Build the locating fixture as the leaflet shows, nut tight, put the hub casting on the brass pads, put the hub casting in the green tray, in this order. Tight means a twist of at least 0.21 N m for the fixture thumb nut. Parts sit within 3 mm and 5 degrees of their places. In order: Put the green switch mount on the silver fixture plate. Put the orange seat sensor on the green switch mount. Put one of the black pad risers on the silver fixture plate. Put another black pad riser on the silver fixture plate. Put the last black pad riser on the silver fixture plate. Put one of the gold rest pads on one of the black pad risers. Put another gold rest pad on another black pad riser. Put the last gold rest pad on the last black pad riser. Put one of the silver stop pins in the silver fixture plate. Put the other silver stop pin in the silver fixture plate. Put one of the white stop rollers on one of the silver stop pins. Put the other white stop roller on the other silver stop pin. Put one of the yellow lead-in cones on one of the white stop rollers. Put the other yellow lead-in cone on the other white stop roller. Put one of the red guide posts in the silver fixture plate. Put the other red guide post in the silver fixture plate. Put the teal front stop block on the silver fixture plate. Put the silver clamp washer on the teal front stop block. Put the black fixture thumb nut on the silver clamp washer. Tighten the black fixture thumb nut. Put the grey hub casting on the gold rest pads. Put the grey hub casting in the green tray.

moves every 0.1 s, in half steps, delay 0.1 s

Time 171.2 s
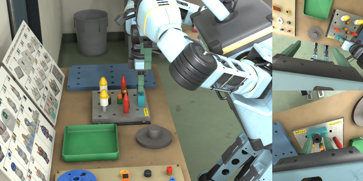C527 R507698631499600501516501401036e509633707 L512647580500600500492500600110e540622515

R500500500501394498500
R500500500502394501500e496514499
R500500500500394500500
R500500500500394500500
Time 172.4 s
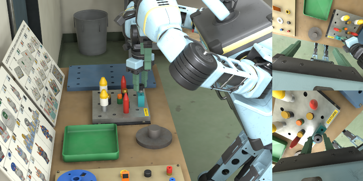C527 R507698632499600500555500584036e507642708 L512647580500600500492500600110e540622515

R500500500500394500500
R500500500501396498500
R500500500503396499500e498506499
R500500500502394501500
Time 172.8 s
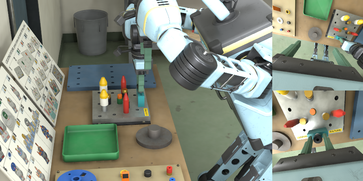C527 R507698632499600500479499598036e506645708 L512647580500600500492500600110e540622515

R500500500500394500500
R500500500501400498464e499508502
R500500500500436500500
R500500500500480500500
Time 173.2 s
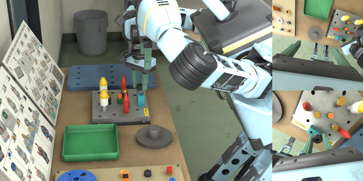C527 R507698632500600500418499558028e506647708 L512647580500600500492500600110e540622515

R500500500500538500500
R500500500500586500500
R500500500500604500500e502486501
R500500500500608500500
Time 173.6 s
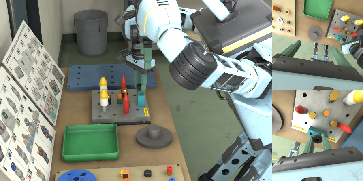C527 R507698632499600501445499584027e506646708 L512647580500600500492500600110e540622515

R500500500499608502500
R500500500499608502500
R501500498499608502500e502488501
R501500498497608501500
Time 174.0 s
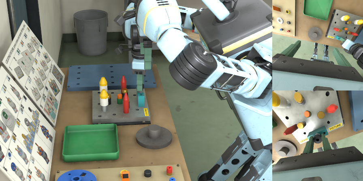C527 R507698632499600501523499597027e506644708 L512647580500600500492500600110e540622515

R501500498497608501500
R499500497497608501500e503486499
R499500497497608501500
R499500497497608501500
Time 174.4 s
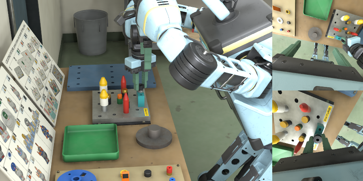C527 R507698632499600501587500550027e507641708 L512647580500600500492500600110e540622515

R499500497497608501500e503484502
R498500496499608502500
R498500496499608502500
R498500496498608503500
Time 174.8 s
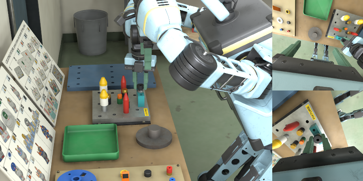C527 R508698632500600501596500472027e507638708 L512647580500600500492500600110e540622515

R498500496498608503500
R497500498499608502500e506478499
R497500498499608502500
R497500498499608502500
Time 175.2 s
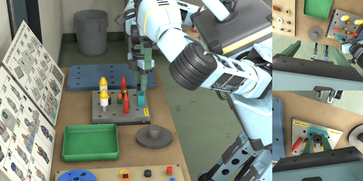C527 R508698632500600501545501411027e508635707 L512647580500600500492500600110e540622515

R497500498499608502500
R497500498499608502500
R496500499499608502500
R496500499499608502500e508474496
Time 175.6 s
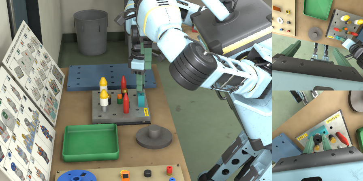C527 R508698632500600501466501406027e509632707 L512647580500600500492500600110e540622515

R496500499499608502500
R496502499499602502500
R497500501499564502500
hold
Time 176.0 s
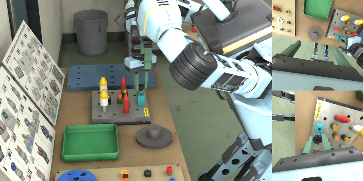C527 R508698632500600501411500454027e510627706 L512647580500600500492500600110e540622515

R497500501
hold
R497500501499500502514
R497500501499498502509
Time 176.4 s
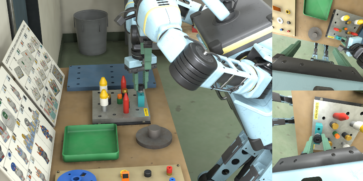C527 R508698632500600501409500458030e510627706 L512647580500600500492500600110e540622515

R499500502499488502500
R500500500502452501500
R500500500502414501500
R501500498500396500500
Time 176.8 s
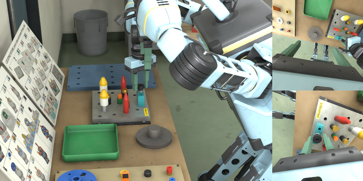C527 R507698632499600501423500436036e510627706 L512647580500600500492500600110e540622515

R500502500500394500500e495518504
R500500500502394501500
R500500500503394499500
R500500500501394498500e496514502
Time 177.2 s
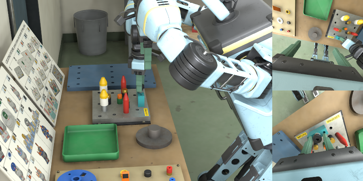C527 R507698632499600501492501400036e509632707 L512647580500600500492500600110e540622515

R500502500500396500500
R500500500500396500500
R500500500501394498500
R500500500502394501500
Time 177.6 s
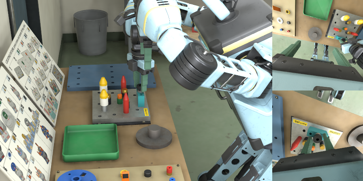C527 R507698632499600501565501424036e508635707 L512647580500600500492500600110e540622515

R500500500500394500500e498508499
R500500500500394500500
R500500500500394500500
R500500500502394501500
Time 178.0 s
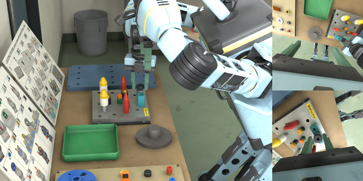C527 R507698632499600500600501494036e507638708 L512647580500600500492500600110e540622515

R500500500502394501500
R501500498501394498500e498506499
R500502500501396498500
R500500500500396500500
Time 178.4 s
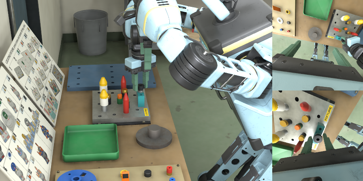C527 R507699632499600501574500567036e507641708 L512647580500600500492500600110e540622515

R500500500502394501500
R500500500502394501500
R500500500501394498500e499508502
R500500500501394498500
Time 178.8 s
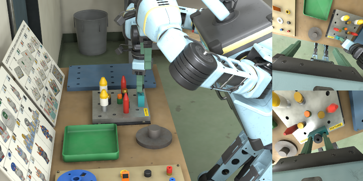C527 R507699632499600501504500600036e506644708 L512647580500600500492500600110e540622515

R500500500502394501500
R500500500502394501500
R500500500500402500464e500504500
R500500500500436500500
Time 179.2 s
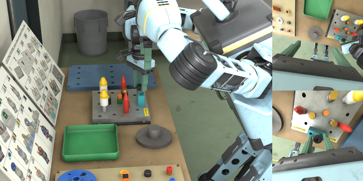C527 R507698632499600501431499573036e506646708 L512647580500600500492500600110e540622515

R500500500500480500500
R500500500500538500500
R500500500500586500500
R500500500500604500500
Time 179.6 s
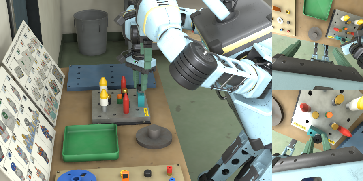C527 R507698632499600500433499574027e506646708 L512647580500600500492500600110e540622515

R500500500500608500500e502486501
R500500500500608500500
R501500498497608501500
R501500498497608501500
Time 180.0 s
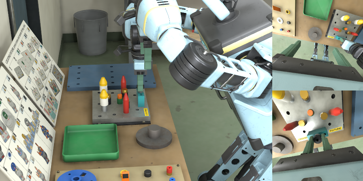C527 R507698632499600501508499600027e506644708 L512647580500600500492500600110e540622515

R501500498497608501500e503484499
R501500498497608501500
R499500497497608501500
R499500497497608501500
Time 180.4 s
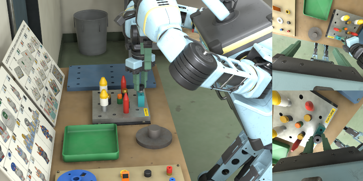C527 R507699632499600501578500563027e507641708 L512647580500600500492500600110e540622515

R499500497497608501500
R499500497499608502500e503484499
R498500496499608502500
R498500496499608502500
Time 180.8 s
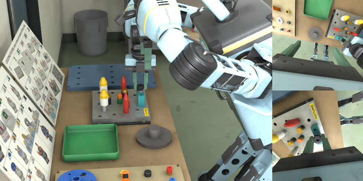C527 R508699632500600501599500486027e507639708 L512647580500600500492500600110e540622515

R498500496499608502500e503482499
R498500496498608503500
R497500498498608503500
R497500498499608502500
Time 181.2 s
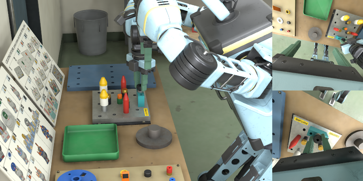C527 R508699632500600501558501419026e508636707 L512647580500600500492500600110e540622515

R497500498499608502500e505480496
R497500498499608502500
R497500498499608502500
R497500498499608502500
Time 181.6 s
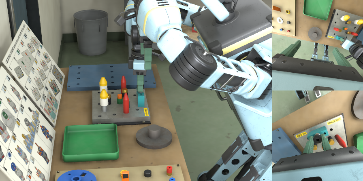C527 R508699632499600501481501402026e509632707 L512647580500600500492500600110e540622515

R496500499499608502500e506478495
R496500499499608502500
R496500499499600502500
R497500501499562502500
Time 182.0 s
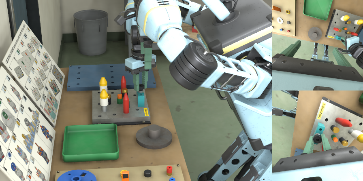C527 R508699632500600501416500446026e510628706 L512647580500600500492500600110e540622515

R497500501499522502500
R497500501499504502500
hold
R497500501499500502515
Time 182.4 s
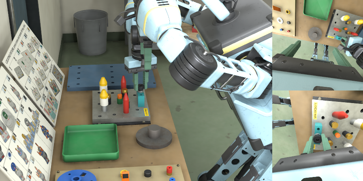C527 R508699632500600501407500462026e510627706 L512647580500600500492500600110e540622515

R497500501499496502510
R498500499499488502500
R501500498500452500500
R500500500500414500500e497512505
